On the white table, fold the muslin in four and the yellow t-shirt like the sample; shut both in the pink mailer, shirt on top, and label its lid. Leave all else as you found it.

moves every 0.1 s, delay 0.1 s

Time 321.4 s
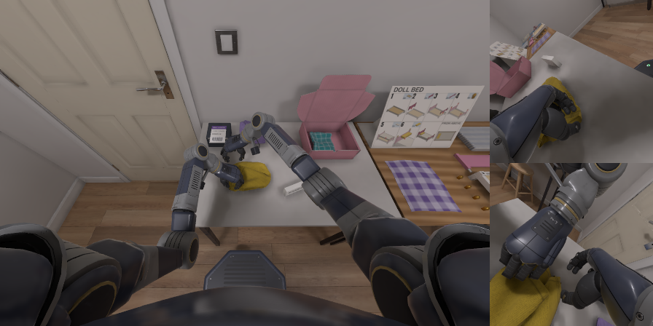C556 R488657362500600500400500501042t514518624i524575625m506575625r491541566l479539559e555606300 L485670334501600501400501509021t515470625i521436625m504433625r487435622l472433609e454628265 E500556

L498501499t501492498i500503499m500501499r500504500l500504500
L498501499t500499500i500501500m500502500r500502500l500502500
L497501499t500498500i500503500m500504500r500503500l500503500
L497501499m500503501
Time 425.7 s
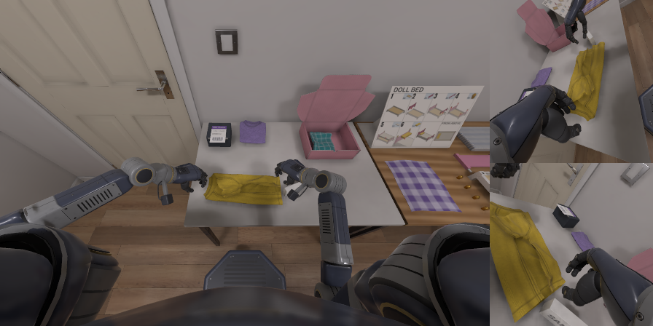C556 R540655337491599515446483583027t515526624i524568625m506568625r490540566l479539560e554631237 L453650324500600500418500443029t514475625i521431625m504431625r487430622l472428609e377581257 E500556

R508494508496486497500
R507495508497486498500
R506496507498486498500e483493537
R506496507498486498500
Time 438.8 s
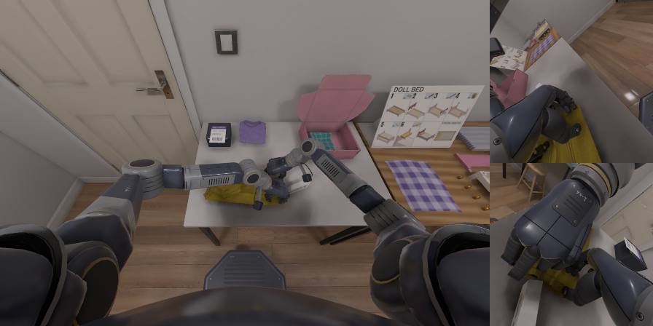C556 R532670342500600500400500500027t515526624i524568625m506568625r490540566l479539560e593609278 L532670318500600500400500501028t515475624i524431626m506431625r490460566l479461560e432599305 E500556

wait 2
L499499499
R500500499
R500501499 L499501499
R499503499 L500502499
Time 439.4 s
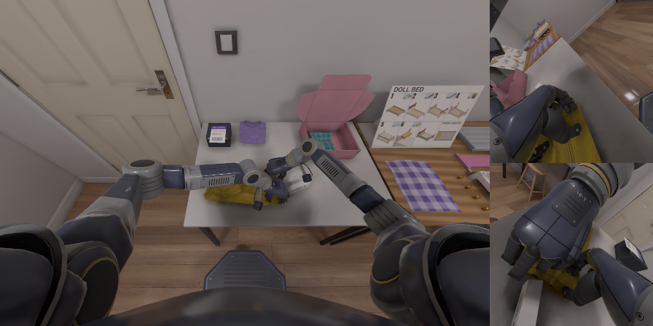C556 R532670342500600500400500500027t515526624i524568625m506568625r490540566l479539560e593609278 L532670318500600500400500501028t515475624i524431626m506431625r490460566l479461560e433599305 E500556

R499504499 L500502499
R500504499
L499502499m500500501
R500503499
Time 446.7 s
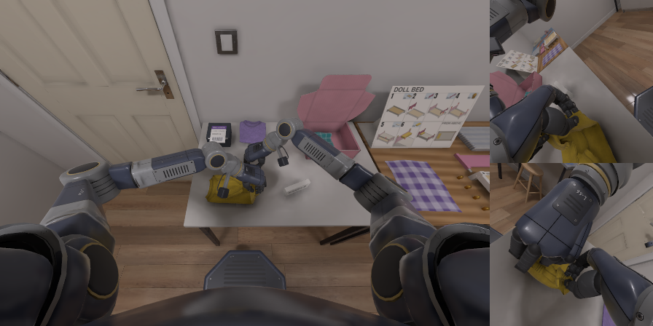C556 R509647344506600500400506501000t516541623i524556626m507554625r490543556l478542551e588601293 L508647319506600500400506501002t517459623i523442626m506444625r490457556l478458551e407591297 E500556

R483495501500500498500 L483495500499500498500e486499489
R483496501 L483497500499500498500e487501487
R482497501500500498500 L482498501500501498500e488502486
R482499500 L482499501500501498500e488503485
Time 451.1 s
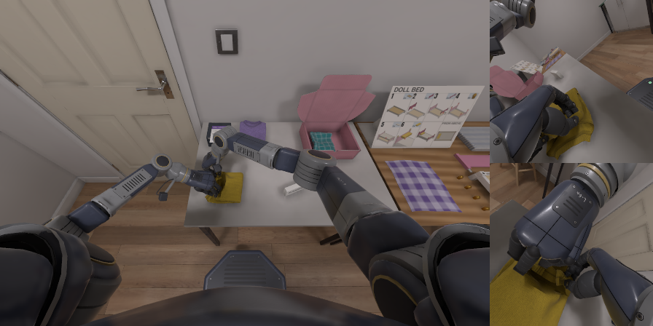C556 R469665347525597497404526509000t516541624i524555626m507554625r490543556l478542551e546594309 L466665323526597497404526510002t517459623i523442626m506444625r490457556l478458551e393603266 E500556

R499498499500500499500t499495501i500502500m500504500r500498508l501498507 L499498499t498505501i500500499m500498500r500504507l500501505
R499498499t499494501i500504500m500505500r500499505l500499505 L499498499t498507501i500497500m500496500r500502507l501502507
R499497499t499492501i500505500m500506501 L498497499501499500500t498507500m500496500r500501505
R499497499m500504500r500500502l500500502 L498497499t499505500i500496500m500496500r500499503
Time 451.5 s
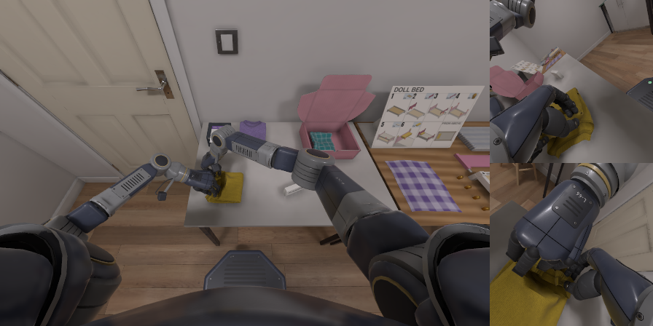C556 R468664347526596497404527509008t515536624i524558626m506558625r490540563l478540557e545593309 L466664323526597497404526509010t515465624i524441625m506441625r490460564l479461558e392602266 E500556

R499497499501500501500i500503500m500503500 L499498499500500501500t500503500r500500502l500500501
R499498499t500498500i500503500m500503500r500500502 L499498499t500503500i500497500m500497500r500500501
R499498499500500502500t500498500i500503500m500503500r500500502l500500501 L498497500500500502500
R498497499t500497500i500503500m500503500 L498496500t500504500i500496500m500496500
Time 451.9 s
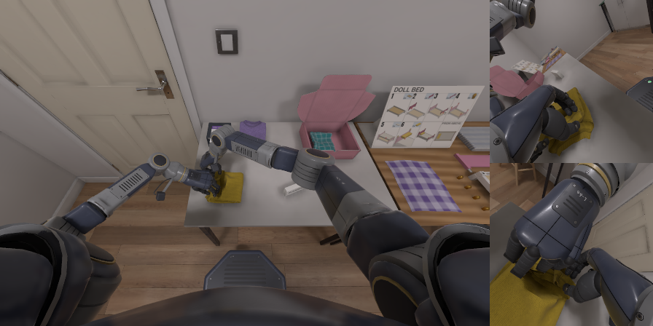C556 R467663347525597498404526510017t515531625i524563625m506563625r490540565l478540558e545593309 L465663323525597498404525509018t515470624i524437625m506437625r490460566l479461560e392602265 E500556

R498496499500500502500t500496500i500503500m500503500 L498496499500500502500i500497500
R498495499i500503500m500503500l501500501 L498496499t501503500i500496500m500496500
R498494500501500503500t501497500i500503500m500503500 L498495499501500503500t501502500
R498492500501500505500t501497500i500503500m500503500 L498493500501500505500t500504500i500496500m500496500
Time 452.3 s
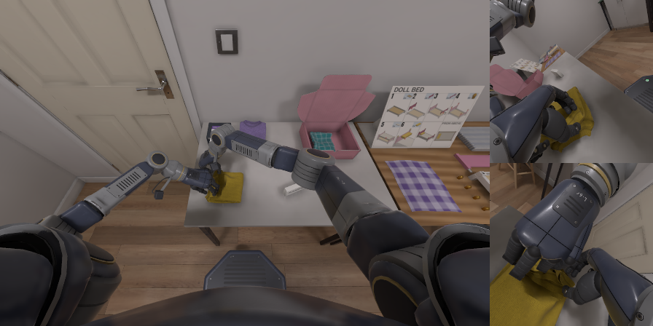C556 R466662347523597498403523509024t515527625i524566625m506567625r490540566l479539559e545593309 L463662323522597498403522509026t515473624i524433625m506433625r490460566l479461560e391600265 E500556

R499491499500500505500t500497500i500503500m500503500 L498490500501500505500t500503500
R499489499500500505500t500497500i500503500m500503500 L499488499500500505500t500504500i500497500m500497500e494487507
R499488499501500505500t500497500i500503500m500503500 L498488499500500505500e494486507
R498488499501500505500t500497500 L499489499500500504500t500502500i500498500m500498500e495489506
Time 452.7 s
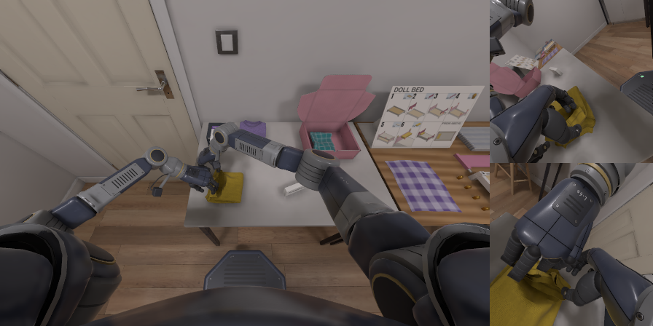C556 R465658348515599499402515510032t515524625i524570625m506570625r490540566l479539560e548594309 L462658324515599499401515509033t515477624i524429625m506429625r490460566l479461560e388596267 E500556

R499490499 L499491499501500503500i500499500
R499493499500500502500i500501500 L499494499501500502500
L500497499500500501500
hold
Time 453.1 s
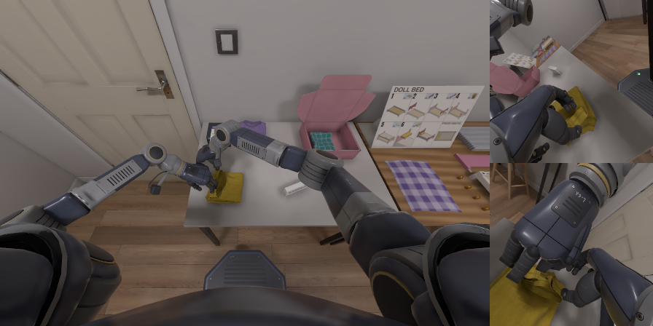C556 R463654348511599499401511510036t515522625i524572625m506572625r490540566l479539560e550594309 L461655324511599499401511509036t515478624i524428625m507427625r490460566l479461560e386592268 E500556

L501499499
hold
R502499499 L501499499
R505500499500500502500 L504499499500500502500
R509500499500499505500t500499500m500501500 L509499500501500505500t500501500i500499500
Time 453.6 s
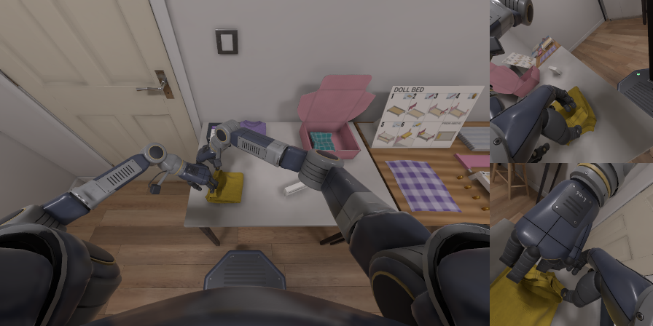C556 R464654348510599499401511510036t515521625i524572625m506572625r490540566l479539560e550594309 L461654324510599499401510509036t515478624i524428625m507427625r490460566l479461560e386592269 E500556

R514501498501500508500e521510493 L514500501501500508500
R517502497501500510500i500501500m500501500 L518501501501500510500t500501500i500499500m500499500
R517503498501500512500t500499500m500501500 L518503500501500512500t500501500
R515504498501500512500t500499500i500501500m500501500 L516504499501500512500t500501500i500499500m500499500
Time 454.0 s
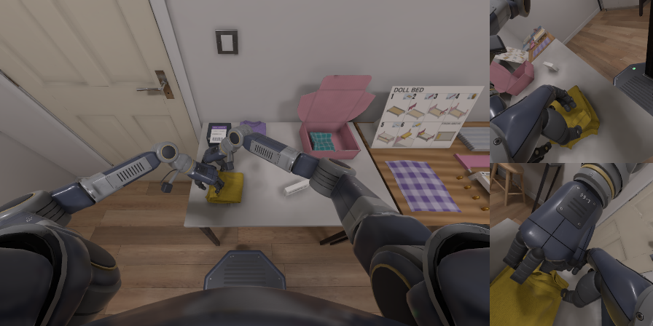C556 R469656347498600500400498509037t515521625i524573625m506573625r490540566l479539560e559599305 L466655324497600500400497509037t515479624i524427625m507427625r490460566l479461560e388589276 E500556

R513505498501500512500i500501500 L513505500502500512500t500501500
R510506499501500512500t500499500m500501500 L510505500502500511500t500501500m500499500
R509508499501500511500 L508507499501500510500e513491523
R507510499501500509500 L506509499501500510500
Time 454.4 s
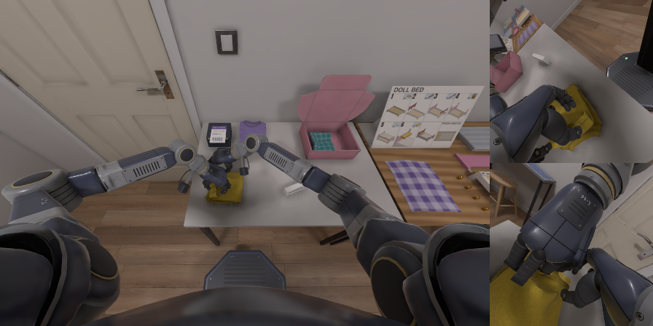C556 R473658347480598502403479509039t515520625i524574625m507574625r490540566l479539560e566608297 L470658325480598502402480509039t515480624i524426625m507426625r490460566l479461560e393585287 E500556

R505513498501500508500 L505512499501500508500
R503515498501500507500 L504515499501500507500
R502514499500500505500 L503513498501500505500
R501510499500500504500 L501509498500500503500
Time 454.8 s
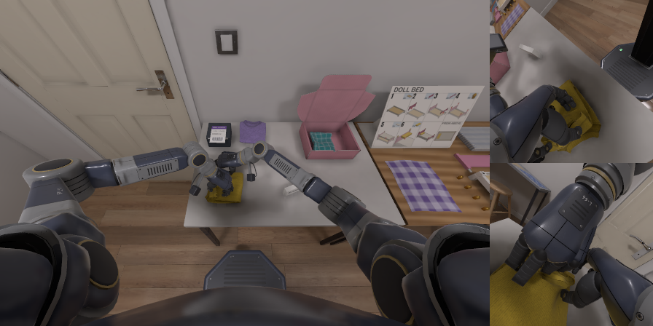C556 R474664347468595503406468509040t515520625i524574625m507574625r490540566l479539560e567614290 L472663325468595503406468509040t515480624i524426625m507426625r490460566l479461560e398583294 E500556

R501505499 L500505499500500502500
hold
hold
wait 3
R500499499t501499500
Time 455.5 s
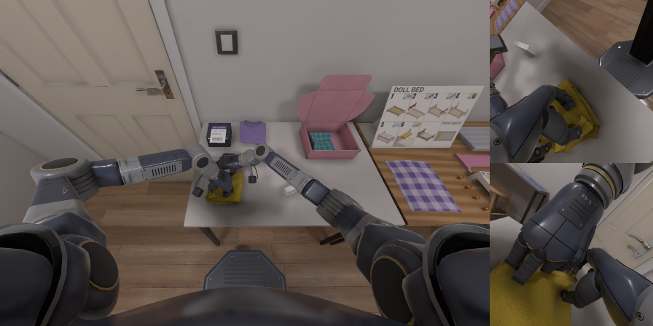C556 R474666347466594503406466509040t515520625i524574625m507574625r490540566l479539560e566615288 L472665325466594503406466509040t515480624i524426625m507426625r490460566l479461560e400584295 E500556

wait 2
R499499498
R497499498 L498500499
R495500498 L495500499
R493500499 L493500499
R490499499 L490500499
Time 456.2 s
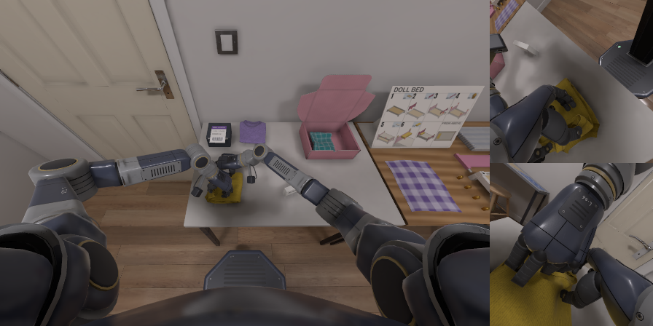C556 R473666347466594503406466509041t515519625i524574625m507574625r490540566l479539560e565615289 L471665325466594503406466509040t515480624i524426625m507426625r490460566l479461560e399584295 E500556

R488499499t499501500 L488500499
R488499500e493495508 L488500498
R488499499 L488500498
R488499499 L488499499e493495495
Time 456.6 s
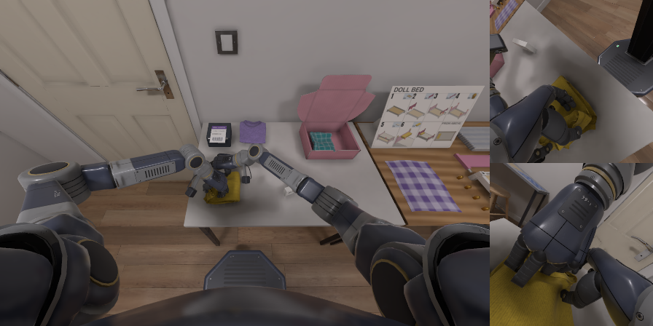C556 R468666347466594503406466509040t515519624i524574625m507574625r490540566l479539560e562614291 L466666325466594503406466509040t515480624i524426625m507426625r490460566l479461560e396584292 E500556

R488499499 L488499499500501500500
R488498499 L488499500
R488498499 L488498499500500500500
R488498499 L487498499
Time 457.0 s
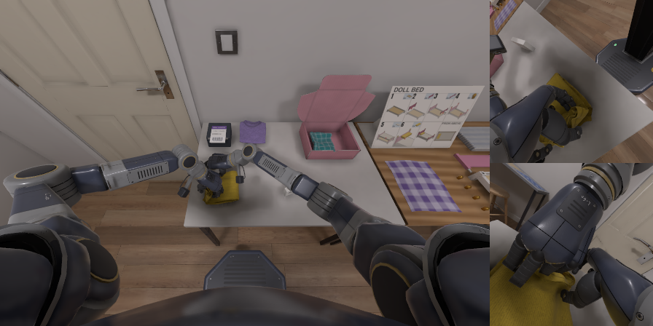C556 R463666347466594503406466509040t515519624i524574625m507574625r490540566l479539560e559613293 L460666325466594503406466509040t515480624i524426625m507426625r490460566l479461560e393582289 E500556

R488498499 L487498499
R487498499500500499500 L488498500500500499500
R487497499500500498500 L488498499500500498500
R487497499500500498500 L487498499500500497500
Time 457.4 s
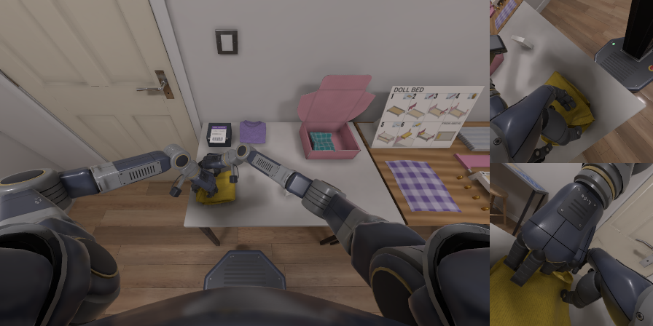C556 R457665347467594503406467509040t515519624i524574625m507574625r490540566l479539560e554611295 L455665325467594503406467509040t515480624i524426625m507426625r490460566l479461560e390582285 E500556

R487498499500500497500 L486498499500500497500
R488496499500500497500 L487497500500500497500e494498491
R490496499500500497500 L490496500500500497500
R492495499500500495500 L492495499499500496500
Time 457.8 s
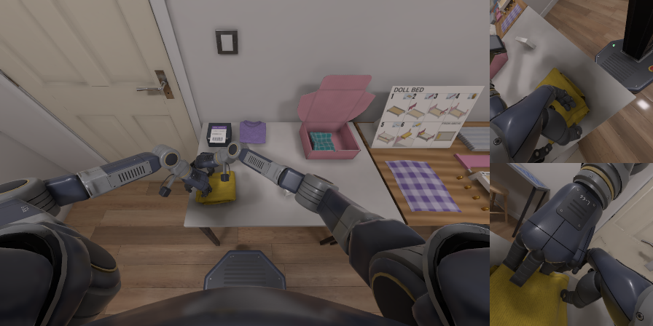C556 R451665347471596502405471509040t515520624i524574625m507574625r490540566l479539560e549608298 L449664325471596503405471509040t515480624i524426625m507426625r490460566l479461560e386581280 E500556

R493493499500500494500 L493493499499500494500
R494489499500500494500 L494490499500500494500
R495487498499500494500 L495488499500500494500
R497487499499500495500e495485511 L497487499499500495500
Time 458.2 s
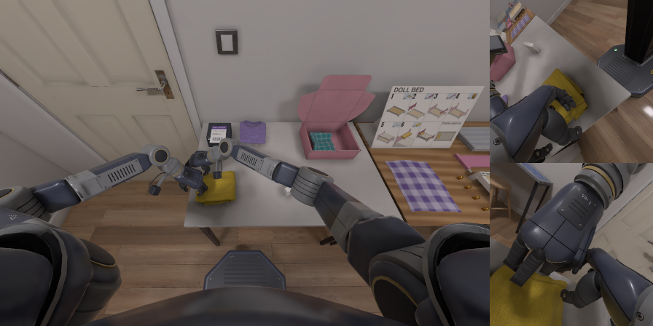C556 R448662347479598502403479509040t515520624i524574625m507574625r490540566l479539560e546603302 L445662325479598503403479510040t515480624i524426625m507426625r490460566l479461560e384582274 E500556

R499489500500500496500 L498489499499500496500
R500491499500500497500 L499492500500500497500
R500494498500500498500 L500495499
hold
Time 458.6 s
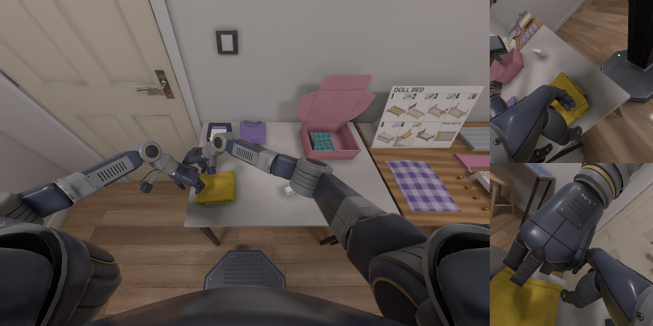C556 R447657347485599501402485509040t515520624i524574625m507574625r490540566l479539560e545598306 L444657325486599502402486510040t515480624i524426625m507426625r490460566l479461560e382582271 E500556

hold
R501499499
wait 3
L501499499
R502499499
hold
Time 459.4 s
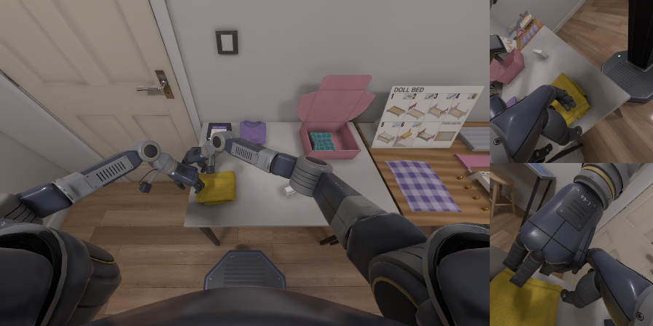C556 R447657347486599501401486509040t515520624i524574625m507574625r490540566l479539560e544598306 L444657325486599502401486510040t515480624i524426625m507426625r490460566l479461560e382582271 E500556

hold
hold
R502501498500499499500t500501500i500499500m500499500 L503500498500499499500t500499500i500501500m500501500
R503503498500498498500t500504500i500496500m500496500 L506502496500498498500t500497500i500503500m500504500
R504505499500496496500t501507499m500497499l500500499 L509504494499496496500t501493499m500503499r500500499
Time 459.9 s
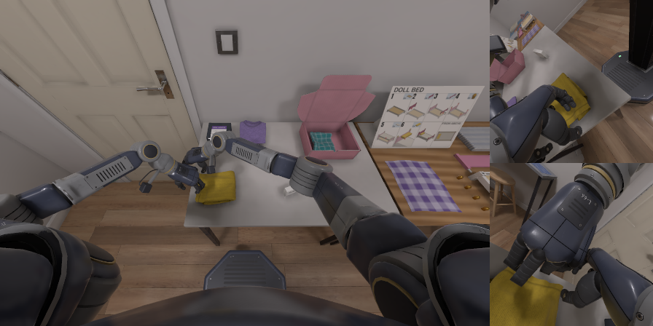C556 R447657347487599501401487508039t515520625i524574625m507574625r490540566l479539560e544598306 L445657325487599502401487509039t515480624i524426625m507426625r490460566l479461560e382582270 E500556

R506507499500495494500t500503500i500497500m500497500l500499500 L511506493499495495500t500497500i500503500m500503500r500499500e501507495
R505508499500494494500t500503500i500498500m500498500 L511508494500495495500t500497500i500502500m500502500r500499500
R504509499500494494500t501510498i499494499m500494499r500500498l500500498 L510508494500495495500t501490498i499506499m500506499r500500498l500499498
R504509499500495495500t500504500i500495500m500495500r499500500l500501500 L507508495500495495500t500497500i500505500m500505500r500501500l501500500
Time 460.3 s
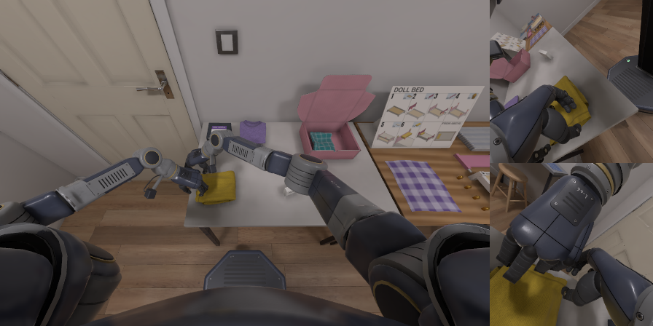C556 R449661347495600500400495500029t515525624i524569625m506570625r490540566l479539560e541596307 L449660322494600500400494502030t515475624i524430625m507430625r490459566l479461560e382585268 E500556

R503509499500496496500t500505499i500497499m500497499r500500499l500501500 L505509497500495495500t500499500i500502500m500501500
R503509499t499498501i500499500m500499501r500500501l500500501 L504510498500496497500t500493498i500505499m500504499r500500499l500500499
R502510499500499500500t500503500i500498500m500498500r500500499 L503511498500498499500t500501500i500501500m500501500r500500501l500500501
R502510499500499500500t500499501i500500501m500499501r500500501 L502512499t500495499i500504499m500504499r500499499l500500499
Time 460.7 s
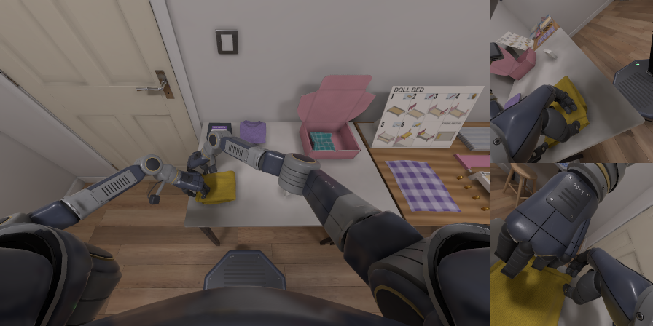C556 R450666347500600500400500496020t515530624i524565625m506566625r490540565l479539559e536595306 L452664321500600499400500495017t516468623i523436625m507435624r490460565l479461559e384590264 E500556

R502509498t500504499i500498500m500498499r499500500 L502513499500499500500t499504502i500499501m500500501r500500501l500500501
R502507498t500498500i500501500m500500501r500500501 L501510499t500497500i500502500m500501500l500500499
R501505499m500501500 L501507499t500504501i500498501m500498501l500500501
R501502499t500497501i500501500m500501500 Lt500498500i500502500m500502500
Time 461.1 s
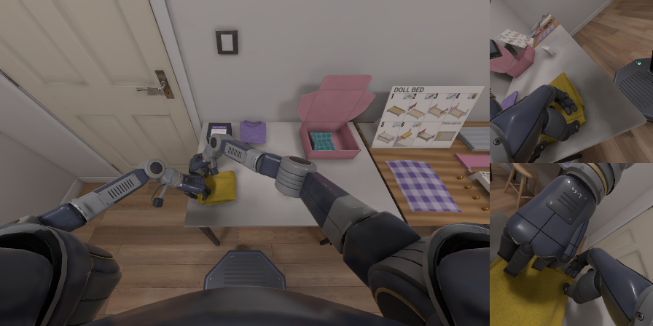C556 R451670347500600500400500495018t515531624i524564625m506564625r490540566l478539559e534596305 L452669321500600499400500494016t515468623i523437625m507436625r490460566l479461559e385593263 E500556

Lt500495499i500503499m500503499r500500497l500499498
Lt500495499i500502499l501500497
Lt500498500m500501500r500500497l501500497
R501499499500499500500 Lt500502501r500500497l500500498
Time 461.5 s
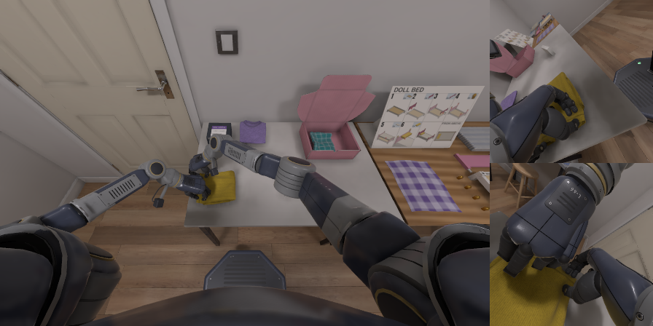C556 R451670347500600500400500495020t515529624i524565625m506565625r490540566l478539559e533596305 L452670321500600499400500494011t515465623i523439624m507439624r490460563l479461557e385594263 E500556

Lt500503501i500499501m500499501r500499498l500499499
R501500498 L500500499r500499500
R501501498 L501501499l500500501
R501501499 L501501499i500501500r500500502
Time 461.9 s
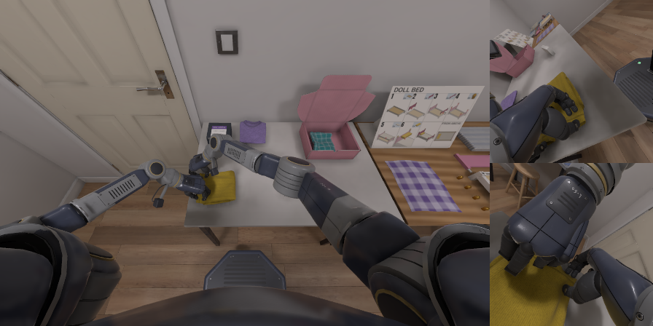C556 R451670347500600500400500494020t515529624i524565625m506565625r490540566l478539559e532596304 L452670321500600499400500494014t515467624i523438625m507438625r490459562l479460556e385594263 E500556

R501501499 L501501499l500501502
Lr500500502
R501501499 Lt500501500
R501502499 L500501499
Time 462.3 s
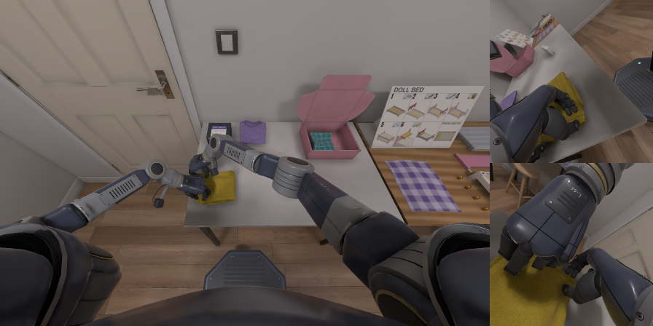C556 R450671347500600500400500494020t515529624i524565625m506565625r490540566l478539559e532596304 L452670321500600499400500494014t515467624i523439625m507438625r490459564l478461558e386594263 E500556

Rt500501500 L501502499
R502501498t500507498i500498499m500498499r500500499 Li500499500r500500501l501500501
R503501499t501514496i499494498m500494498r500500497l500500497 L501501500500500500500t500501500r500500502l500500502
R503502499t502522492i499490497m499490496l501500497 L501501500t500495499i500502500m500502500r500500501l500500501
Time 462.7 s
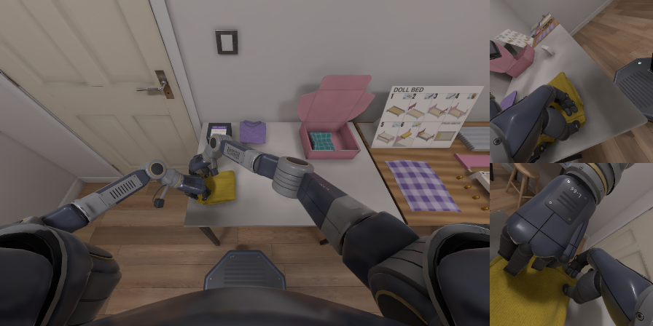C556 R450671347501600500400501494016t515532624i524563625m506564624r490540565l478539559e531596304 L452671321500600499400500494015t515468624i523439625m507438625r490459565l479461558e386594263 E500556

Rt503523491i499489497m499490496r500500497 L502502499t501488497i499505499m499504499r500500498l500499498
Rm499493497r500500497l501501498 L502501499t502483494i499508497m499507497
R501500499t502513495m500494498l501501498 Lt501487496i499506498r500500497l501499497
R501501499t501511496m500495499r500500497l500500498 Lt500495498i500503499m500503499r500500497l501499498
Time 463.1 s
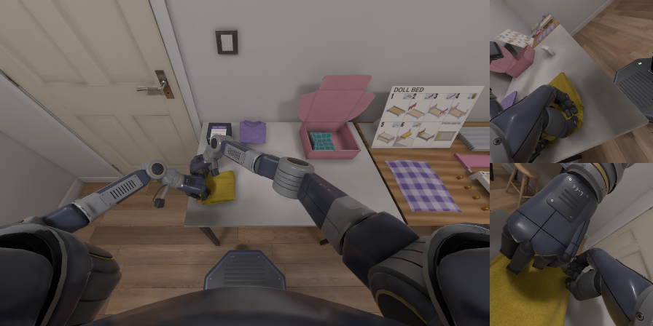C556 R451671347500600500400500494000t516544621i524559624m505558622r490540561l479540556e532596304 L452671321501600499400500494000t516458621i523443624m506443623r490459563l479460557e386594263 E500556

R501501499t501507497i499494498m500496499r500500497l500500498 Lt500498500i500502500m500501500l501499498
R501502499t500504499i499496499m500497499l500500498 L501501499t500500501m500500501r499500497l500500498
Rt500501500i499497500m500499500r500501497l500501498 Lt500502501i500501500m500499501l500500498
R502502499t499498501i500499500m500500501l500501498 Lt500503501r500499497l500500498
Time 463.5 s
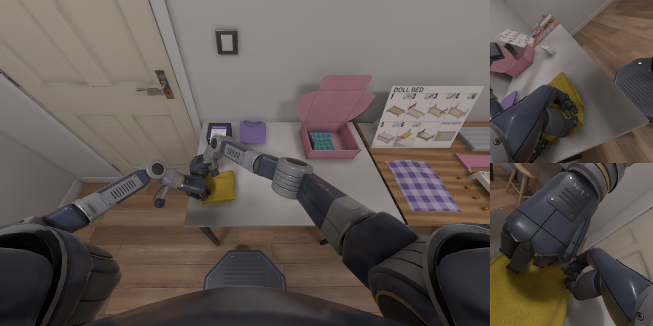C556 R451672348500600500400500494000t516543621i523559624m506558623r490540558l479540553e531596304 L452671322500600499400500494001t516459622i523443624m506443624r490459560l479459554e386594263 E500556

Rt500500501i500499500r500501499 Li500500501r500499499
Rt500501500i500498500m500499500r499502499l500501499 Lt500503501i500499501r500500501l500500501
R503503499t500504499i499497500m500497499 L501502499t499505502i501497501m501497502r500501508l500502507
R504503499t501510496i499494498m500494497 L501502499t500497500i500500499m500500501r500501506l500502506
Rt501514495i499492497m500492497 L502501499t501488496i499504498m500504498r500500502l501500501
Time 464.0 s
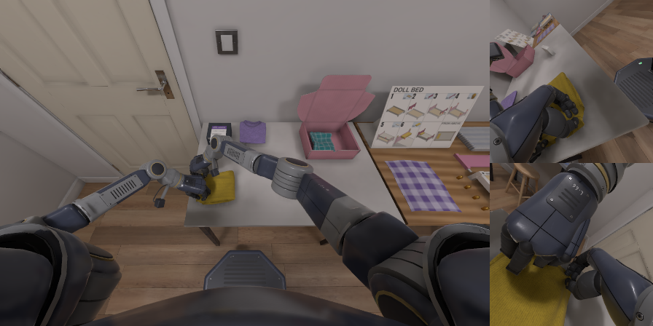C556 R451672348500600500400500494001t516542622i523558625m506558624r490542556l478542551e531596304 L452671322501600499400500494005t515463623i523444625m506443624r490460561l478460555e386595264 E500556

R504503499t502518492i498489496m500490496 Lt502479491i499509497m499509496r500500497
R505503499t502519491 L502501499t503479490i498510497m500510496
Rt502520490i498487495m499489495 L503501499t503479490m500509496r500500497l500500498
R504503499 Li498511496r500500497l500500498
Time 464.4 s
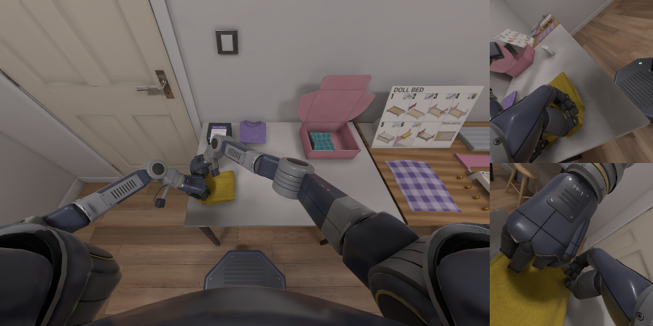C556 R451672348500600500400500494000t516543622i523559625m507556624r490543556l478542551e532597304 L453671322500600499400500494000t516458622i523444624m506446623r490460562l479460556e386595264 E500556

Lt503478490m499508496l500500498
Rt502521490 Li498511496m499509496r500499497l500499498
Lt503477490l500499498
Lr500499498l500499498
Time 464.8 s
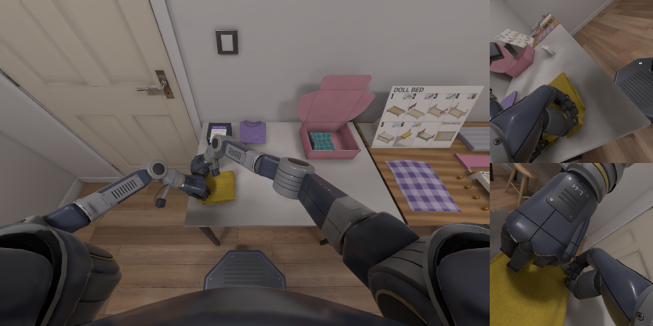C556 R451672348500600500400500494000t517543622i524558625m506556624r490543556l478542551e532597304 L453671322500600499400500494000t516458623i523445624m506446623r490460559l479460554e386595264 E500556

Ri497486495 Lt503477489i498512495m499509495l500499498
Lt503476489m499510495r499499499
hold
Rm499489495 Lr500499499
Rt502520491i498487495 Lt503478489r500499499
R504502499t501519492i498488496m499491496 Lt502479491i498511496m498509496
R504501499t501517493 L502501499t502481491i499510496
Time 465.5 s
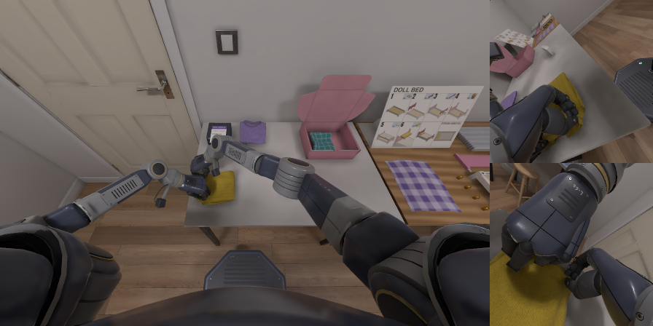C556 R451672348500600500400500494000t516543622i523558625m506556624r490543556l478542551e532597304 L453671322500600500400500494000t516458623i523446624m507446624r490458556l478458551e386595264 E500556

R504499498i498488496 L502499499t502481492i499509497m499508497
R504496499 L503497499t502482492
R505493499t501516493 L504494499
R505491499501500500500i498489496m500492496 L504492499
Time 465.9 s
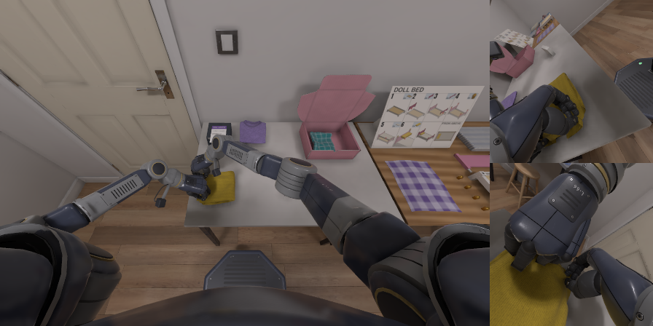C556 R452671347500600499400500494000t516543623i523558626m506556624r490543556l478542551e534597304 L454670321500600499400500494000t515458623i524447624m506447624r490457556l478458551e386594264 E500556

R506490498 L504492498501500500500t501485493
R506489498 L505491498t501485494
R506489499500500499500 L506490499
R507488499500500497500 L507489500500500498500
